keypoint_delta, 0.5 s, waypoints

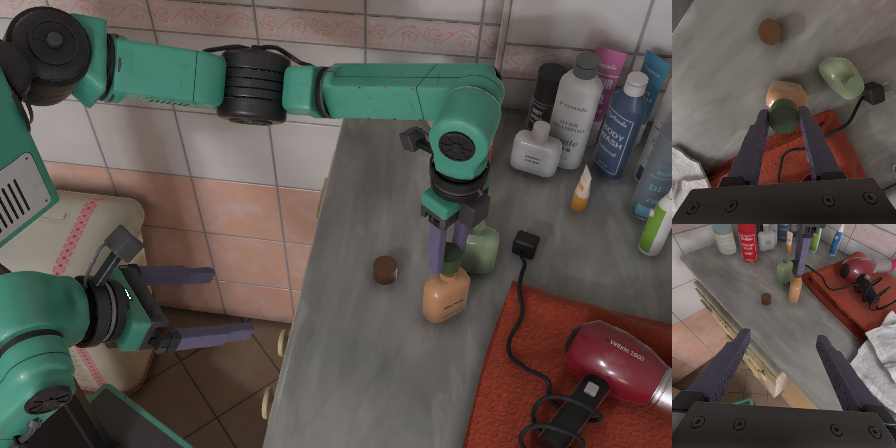R -150 728 496, 67 59 45, 55 0 -83, 80. L 122 830 635, -1 100 0, 73 0 68, 35. Camera 960, -2 77 64, 100 3 0

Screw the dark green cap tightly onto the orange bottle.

R500500500 L502505500496500496505501504
